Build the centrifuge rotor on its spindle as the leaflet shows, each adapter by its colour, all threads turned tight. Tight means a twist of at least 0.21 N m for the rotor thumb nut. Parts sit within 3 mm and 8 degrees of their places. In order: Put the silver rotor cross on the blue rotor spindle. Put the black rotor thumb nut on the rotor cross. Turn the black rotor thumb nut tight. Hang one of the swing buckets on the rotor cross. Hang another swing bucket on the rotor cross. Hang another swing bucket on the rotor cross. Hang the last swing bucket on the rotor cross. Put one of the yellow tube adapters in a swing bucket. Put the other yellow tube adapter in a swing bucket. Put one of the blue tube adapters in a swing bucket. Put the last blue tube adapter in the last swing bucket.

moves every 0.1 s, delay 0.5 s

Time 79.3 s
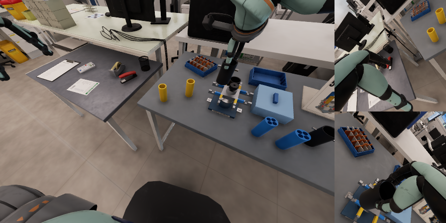C554 R548552340500600500560500580039t512512605i518563605m504564606e588500269 L420527311500600500473500404080t513510603i518411604m503410605e367532258

R510519478
R505516487499500500500
R502508494
hold
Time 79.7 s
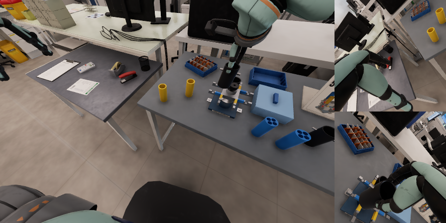C554 R551556333500600500560500580038t512512604i517563605m503564606e594500265 L420528311500600500473500404080t513510603i518411604m503410605e368532258

hold
hold
R501503498t501524495
R501508499500499501500
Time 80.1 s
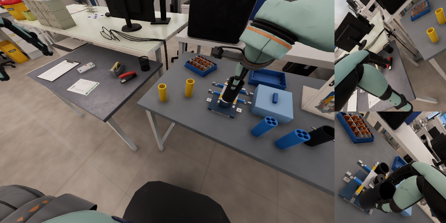C554 R554563327501600500560499580039t513512604i518563605m504564605e598502263 L420527311500600500473500404080t513510603i518411604m503410605e367532258

R501511499
R501512499
R501517499
R501522498
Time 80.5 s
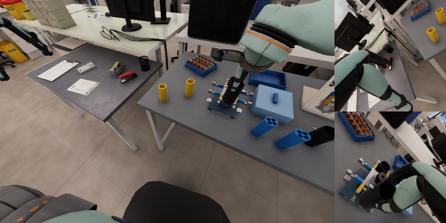C554 R554563327501600500560500580039t513512604i518563605m504564605e598502263 L420527311500600500473500404080t513510603i518411604m503410605e367532258

R500523498t502525495i499485497
R500521499
R501516499
R501510498
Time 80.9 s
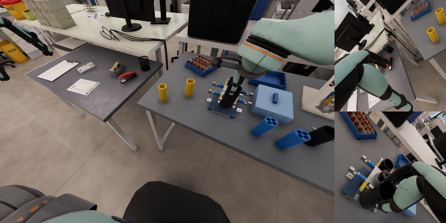C554 R554569327500600500559500581039t512512605i518563605m504564605e598506265 L420527311500600500473500404080t513510603i518411604m503410605e367532258

R501504498t502524495i499486497
hold
hold
hold
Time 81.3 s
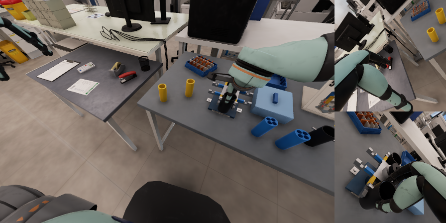C554 R554581327500600500559500581039t512512605i518563605m504564605e598510268 L420527311500600500473500404080t513510603i518411604m503410605e367532258

Rt501514498i499492499m500495499
Rt500501500i500499500m500499500
Rt500499500i500501500m500501500
Rt500499500i500501500m500502500
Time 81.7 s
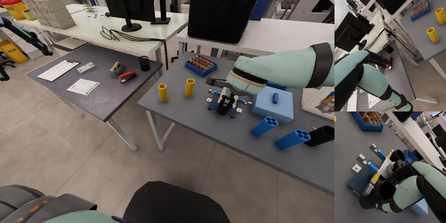C554 R554582327500600500559500581041t512511605i518564606m504564606e599511269 L420527311500600500473500404080t513510603i518411604m503410605e367532258

R500498499t500499500i500502500m500502500
Rt500498500i500503500m500503500
Rt500494500i500508500m500507500
Rt500495500m500506500
Rt501498500i500505500
R502497498
R506489496500499500500
R513482493
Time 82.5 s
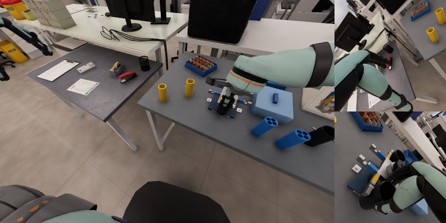C554 R554582327500600500559500581047t512508605i518568606m504568606e598511269 L420527311500600500473500404080t513510603i518411604m503410605e367532258

R526480488500499500500
R537482482500498500500t500497500i500504500m500504500
R544487479500497500500
R547491478500497500500
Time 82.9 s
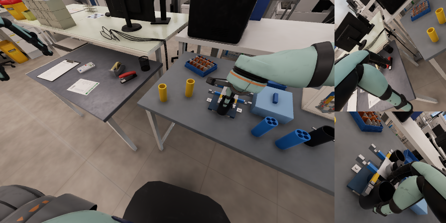C554 R555580326500600500558500581054t513506605i518572606m504572606e600510267 L420528311500600500473500404080t513510603i518411604m503410605e368532258

R547493478500497500500
R547495478500497500500
R548497478499497500500
R548499478499497499500
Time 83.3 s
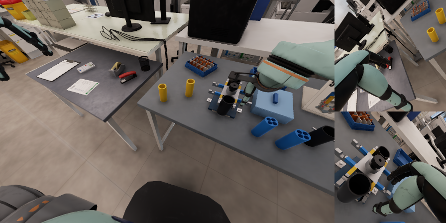C554 R569573320500600500556500583058t513504605i518575606m504575606e611508252 L420527311500600500473500404080t513510603i518411604m503410605e368532258

R547500478500497499500
R547501478500497500500
R547503478500497500500
R546506478500497500500
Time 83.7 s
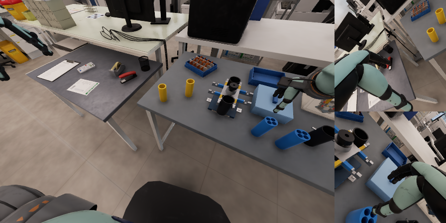C554 R590571310499600500552500586061t513503605i518576606m504576606e623513230 L420527311500600500473500404080t513510603i518411604m503410605e367532258

R542510480500497500500
R535513483500498499500
R523515489500499499500
R511514494
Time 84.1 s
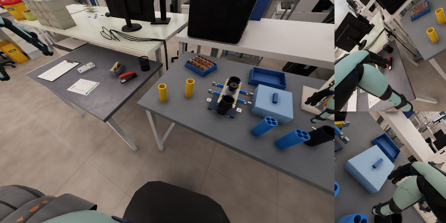C553 R611573301500600500547500588061t513503605i518576606m504576606e626520210 L420527311500600500473500404080t513510603i518411604m503410605e367532258

R503508498
R500501499
hold
hold
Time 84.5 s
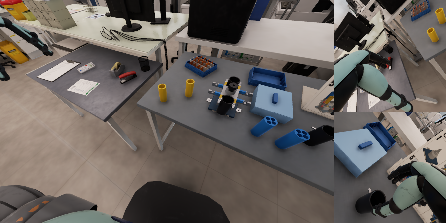C553 R627579294500600500544500590061t513503605i518576606m504576606e626523200 L420527311500600500473500404080t513510603i518411604m503410605e367532259

hold
hold
hold
R499498500
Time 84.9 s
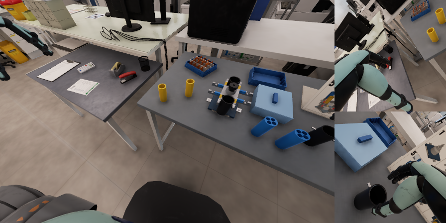C553 R628581293500600500544500590061t513503605i518576606m504576606e626524199 L420527311500600500473500404080t513510603i518411604m503410605e367532258

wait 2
R499500499
R499507498
R500515498t500501500i500499500m500498500
R500517499t500507500i500494500m500492500
R500515499t500511500i500490500m500488500
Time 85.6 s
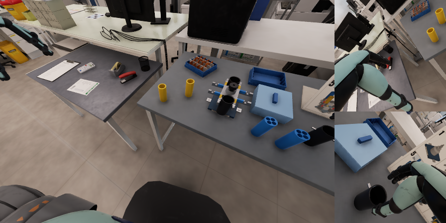C553 R627581294500600500544500590061t513503605i518576606m504576606e626524200 L420527311500600500473500404080t513510603i518411604m503410605e367532258

R499509498i500490500m500488500
Rt500509500i500490500m500494500
R500498499t500498500i500495500m500500499
R500498499t500505499i499496499m500497499
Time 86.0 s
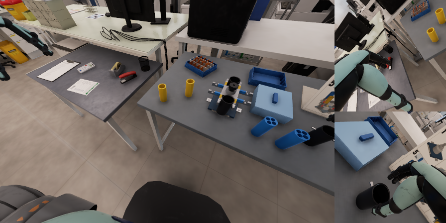C553 R627586293500600500544500590060t513503605i518576606m504575606e626524201 L420527311500600500473500404080t513510603i518411604m503410605e367532259

Rt501520496i499488498m500492498
Rt503535490i499480495m500487497
Rt503537487i499477493m500487496
Rt503532490i499479494m501486496
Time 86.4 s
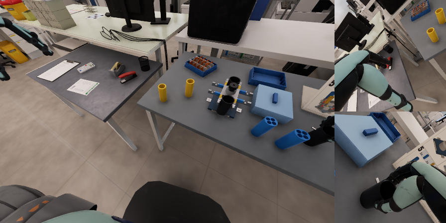C553 R627589293500600500544500590042t513511605i518565606m504566606e626524201 L420527311500600500473500404080t513510603i518411604m503410605e367532258

R499497500t502526493i499482496m501488497
R495490503t501524494i499484496
R489481507500501500500t501521496i499486497m501490498
R482473513500503500500t500518497i499489498m501491498
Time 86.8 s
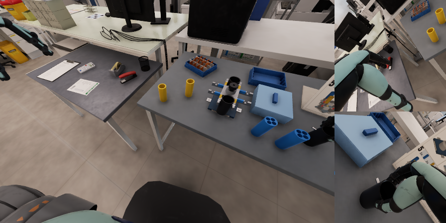C553 R627589293500600500544500590038t513513604i518564606m503564605e626524201 L420527311500600500473500404080t513510603i518411604m503410605e367532258

R476467517500505500500t500516497i500490498m501492498
R471465521500509500500e499486530
R467467524500513500500t501519496i499489498m500492498e496481540
R465470526500517500500t501525494i499485497m500490497e491478549
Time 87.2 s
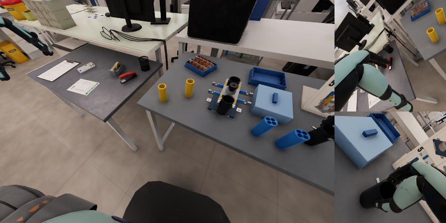C553 R626587295500600500544500590038t513513604i518564605m503564605e626523203 L420527311500600500473500404080t513510603i518411604m503410605e367532258

R464475526500520500500t502530492i499483496m500488497
R465480525500523499500t502531491i499481495
R467486524500523499500m501488496
R469490522500523500500t502529492i499482495
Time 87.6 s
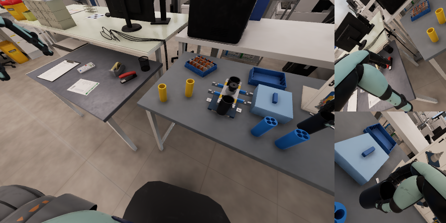C553 R613572305500600500556500583039t513512604i518563605m504564606e626518215 L420527311500600500473500404080t513510603i518411604m503410605e367532259

R471492521500524500500t501527493i499483496
R472493521501524500500t501524494i499485496m501489497
R472495520501523499500t501522495i499487497m501491497
R473497519500521499500t501520496i499489498m500492498
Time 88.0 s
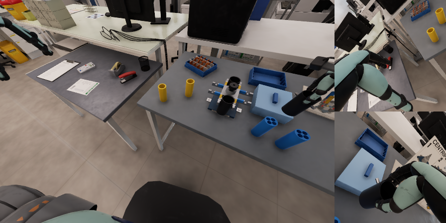C554 R599564315500600500578500563038t513513604i518563605m503564606e618508239 L420527311500600500473500404080t513510603i518411604m503410605e367532258

R476500517500519500500t501519497i499490498
R483504512501514500500t501518497
R490507507501509500500m501492498
R496504502t501522496i499488498m501491498
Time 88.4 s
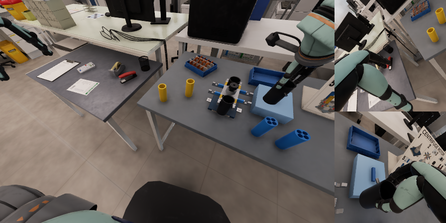C554 R586561325500600500595500530038t513512604i518563605m503563605e603503258 L420527311500600500473500404080t513510603i518411604m503410605e367532258

R500500499500501500500t501526494i499485497m501490497
Rt502529492i499483496m501489497
hold
Rt502528493i499484496
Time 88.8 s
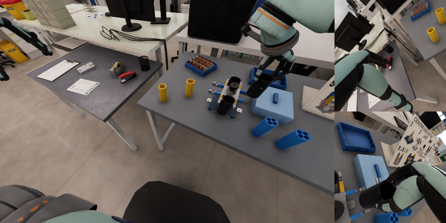C554 R577563332501600500600499503039t513512604i518563605m503563605e592504269 L420527311500600500473500404080t513510603i518411604m503410605e368532258

Rt502526494
Rt501525494i499485496
R502498498t501523495i499487497m500490497
Rt501520496i499488498m500491498
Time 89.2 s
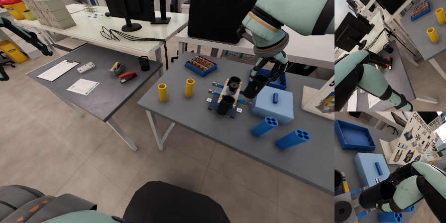C554 R576563332501600500600499502038t513512604i518563605m503564605e591504270 L420527311500600500473500404080t513510603i518411604m503410605e367532258

Ri499489498
Rt501519497
Rt501518497i499489498
R501500499500501500500t501520496
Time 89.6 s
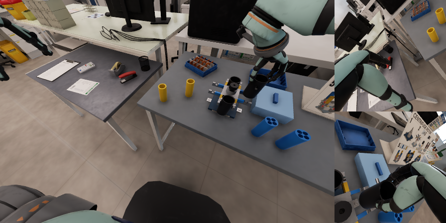C554 R577563332501600500600499502038t513512605i518563605m503564605e592504270 L420527311500600500473500404080t513510603i518411604m503410605e367532258

R501502500499503501500t501522495i499488497m501491497
R501505500498503501500t501524495i499487497m501490497
R501507499t502526494i499485497m501489497
R501510498t502528493i499484496m501489496
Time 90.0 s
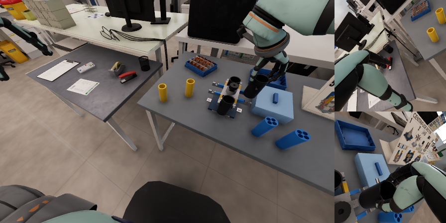C554 R577563332501600500600499502039t513512605i518563605m503563606e592504269 L420527311500600500473500404080t513510603i518411604m503410605e367532258

R501512498
R500515498
R500520498m501489497
R501521499
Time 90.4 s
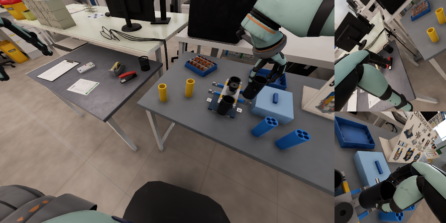C554 R577567333500600498600500499038t513512605i518563605m503563606e591506271 L420527311500600500473500404080t513510603i518411604m503410605e367532258

R501519499t501526494i499485497
R501515499
R501511498t501524495i499486497m501490497
R500506498t501523495i499487497
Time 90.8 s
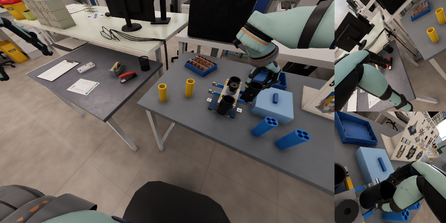C554 R577575333500600498600500499038t513512605i518563605m503563605e592510273 L420527311500600500473500404080t513510603i518411604m503410605e367532258

R500502498t502522495
Ri499488497
R501499499t503521496
Rt503524495i499487497
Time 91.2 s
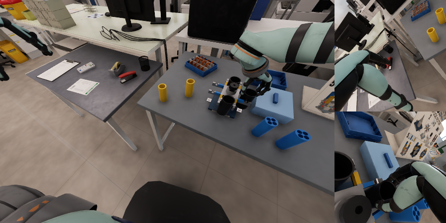C554 R577582332500600498600500499039t512512605i518563605m503564605e593514274 L420527311500600500473500404080t513510603i518411604m503410605e367532258

Rt501512499i500493499m500495499
R501498499t499500500i500500501m500500501
Rt500499500i500501500m500501500
Rt500499500i500502500m500502500
Rt500499500i500502500m500502500
Rt500498500i500503500m500503500
Rt501494500i500507500m500507500
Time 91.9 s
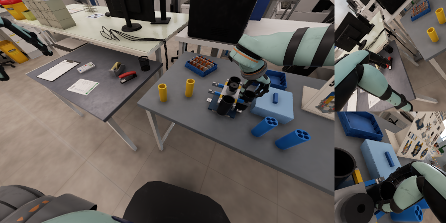C554 R577582333500600498600500499039t511511605i518563605m503564605e593515275 L420527311500600500473500404080t513510603i518411604m503410605e367532258

Rt501496500
Rt501498500m500504500
R501496498
R503488497t501501500
R507480494t501497500i499504500m500504500
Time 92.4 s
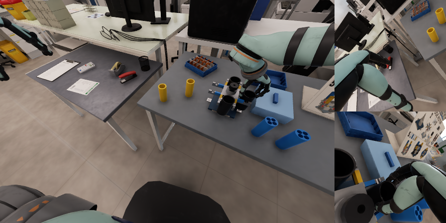C554 R577582333500600498600500499046t511509605i518567606m503567606e593515275 L420527311500600500473500404080t513510603i518411604m503410605e367532258

R518478486
R530480479
R538488474
R542497471500500500500
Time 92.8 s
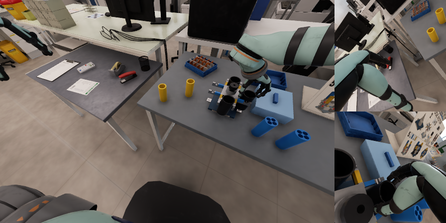C554 R577581332500600498600500499054t512506605i518572606m503572606e593513274 L420527311500600500473500404080t513510603i518411604m503410605e367532258

R542500471
R542500471
R542500471
R542500471
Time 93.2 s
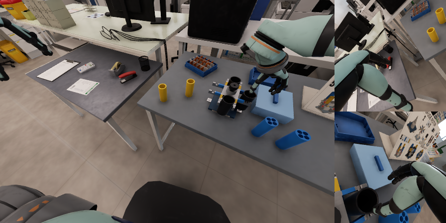C554 R587573326500600498600500499060t513503605i517576606m503576606e602508263 L420527311500600500473500404080t513510603i518411604m503410605e368532258

R543501470
R543501470
R542500471
R542500471
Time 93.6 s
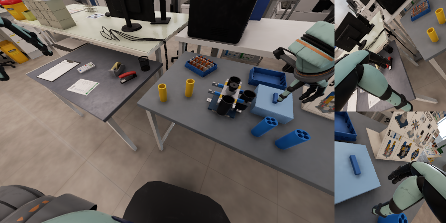C554 R605573313500600499600500499060t513503605i517576606m503576606e614508247 L420527311500600500473500404080t513510603i518411604m503410605e367532258

R542501471501500499500
R541500471
R541500471
R542501471
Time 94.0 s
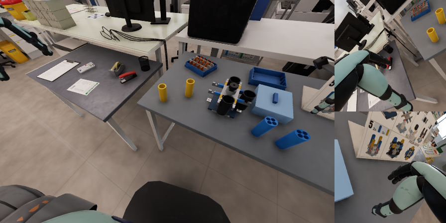C554 R626574299499600498600501499060t513503605i517576606m503576606e622512230 L420527311500600500473500404080t513510603i518411604m503410605e367532258

R542501471
R541500471
R541500471
R541500471
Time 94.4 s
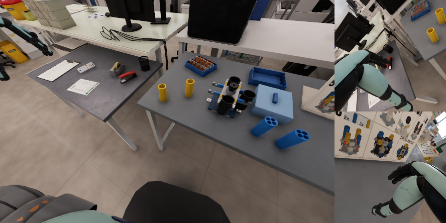C553 R642575288500600499600500499060t513503605i517576606m503576606e626518213 L420527311500600500473500404080t513510603i518411604m503410605e367532258

R542500471
R542500471
R541500471
R541500471501500499500
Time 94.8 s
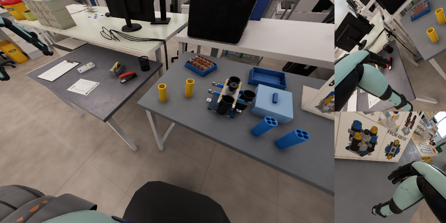C553 R661576276500600499600500499060t513503605i517576606m503576606e626524201 L420527311500600500473500404080t513510603i518411604m503410605e367532258

R541500471
R540500472
R537502474
R532504478
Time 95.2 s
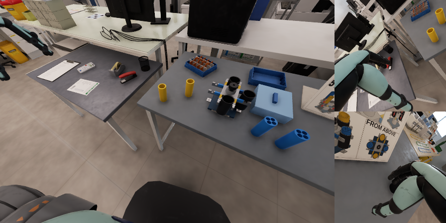C553 R680576263499600499600501499060t513503605i517576606m503576606e625526195 L420527311500600500473500404080t513510603i518411604m503410605e367532259

R523507485
R513508492
R505504496
hold
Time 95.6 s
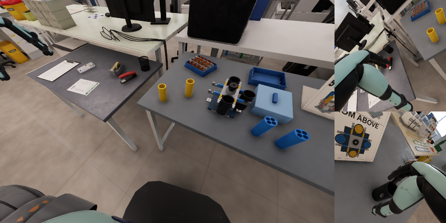C553 R698577250499600500600501499060t513503605i517576606m503576606e625526195 L420527311500600500473500404080t513510603i518411604m503410605e367532259

hold
hold
hold
hold
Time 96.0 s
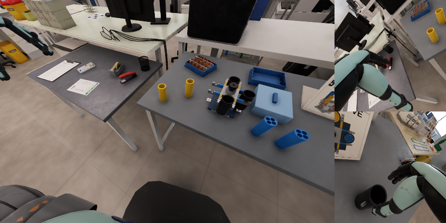C553 R707581244500600500600500499060t513503605i517576606m503576606e626526198 L420527311500600500473500404080t513510603i518411604m503410605e367532259

R498499501
R497498501
hold
R499498499
hold
R499500499
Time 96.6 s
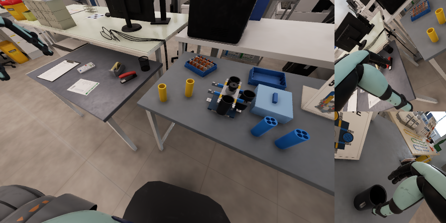C553 R707581245500600500600500499060t513503605i517576606m503576606e626526199 L420527311500600500473500404080t513510603i518411604m503410605e367532259

R499507498
R499514498t500502500i500498500m500498500
R499516499t500508500i500493500m500492500
R499514499t500512500i500489500m500488500
R499508499t500511500i500489500m500488500
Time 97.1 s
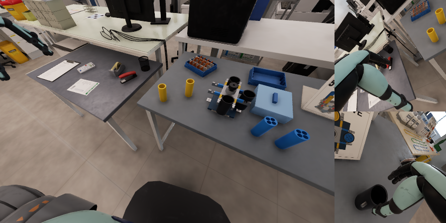C553 R707581245500600500600500499060t513503605i517576606m503576606e626526198 L420527311500600500473500404080t513510603i518411604m503410605e367532259

Rt500503500i500498500m500498499
Rt501514498i500492499m501496499
Rt502529492i500483496m501492497
Rt503536488i500477494m501487497
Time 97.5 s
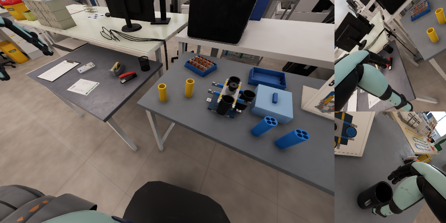C553 R707588244500600500600500499053t513507605i517572606m503572606e626526200 L420527311500600500473500404080t513510603i518411604m503410605e367532259

Rm500487496
Rt503536487i499474493m500484496
hold
Rt503533489i499477494m500485496
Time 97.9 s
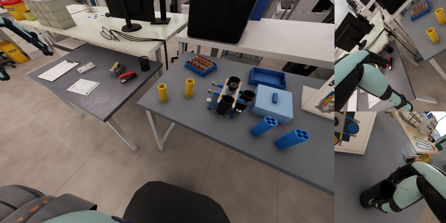C553 R707589244500600500600500499039t513514604i518566605m504566605e626526200 L420527311500600500473500404080t513510603i518411604m503410605e367532259

Rt503529491i499481495m501488497
Rt502523494i499485497m501490498
R499497498t502518496i499488498m501492499
Rt502515497i499490498m500493499
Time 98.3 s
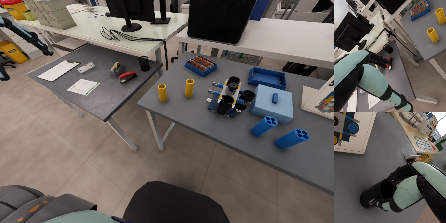C553 R707589244500600500600500499038t513515605i518565605m503566605e626526200 L420527311500600500473500404080t513510603i518411604m503410605e367532259

Rt502514498i499491499
R499498500
Rt501520496i499488498m500492498
R495496502t502528492i499483496m500490497
R487491507t502529492
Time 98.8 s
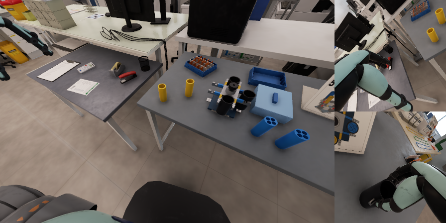C553 R707589244500600500600500499039t513513605i518565605m504565606e626526200 L420527311500600500473500404080t513510603i518411604m503410605e367532259

R478485513t502530491i499481495m501488497
R469480519
R463477523
R460476525t501528492i500482496m500489497
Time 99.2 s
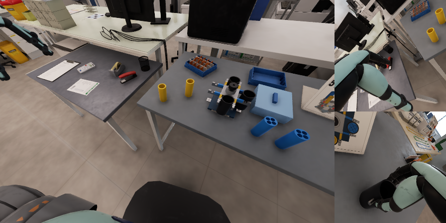C553 R706589245500600500600500499039t514513605i518565605m503565606e626526199 L420527311500600500473500404080t513510603i518411604m503410605e367532259

R459476525t501526493i500484496
R459476526t501523494i500485497m500490497
R459477526500499501500t501521495i499487497m501491498
R458478526500498501500t501519496i499488498m501492498
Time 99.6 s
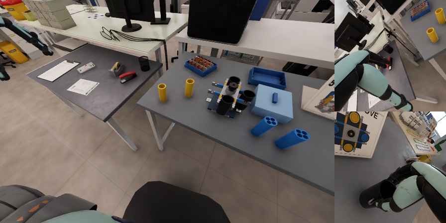C553 R692580254501600500600499499038t514514605i517564605m503565606e625526194 L420527311500600500473500404080t513510603i518411604m503410605e367532259

R457481527500495501500i499489498
R456484527500492501500
R456486528500489501500t501522495i499487497
R456489528499487501500t501525494i499485497m500490498
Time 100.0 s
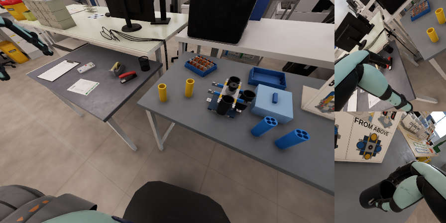C553 R676572264501600500600499500038t513513605i518564605m503565606e625524194 L420527311500600500473500404080t513510603i518411604m503410605e367532259

R455491528499486501500t501528492i500483496m500489497
R455491528500485501500t501529492i500482496
R455491528500485501500
R455492528500485501500t502528492i499483496
